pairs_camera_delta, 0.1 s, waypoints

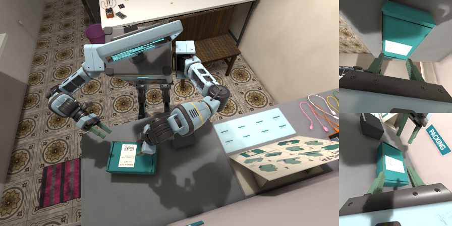R -310 99 772, 80 59 9, -4 19 -98, 60. L -133 150 712, -51 43 74, -3 86 -52, 60. Base. Camera 862, -4 -49 -87

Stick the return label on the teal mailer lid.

done
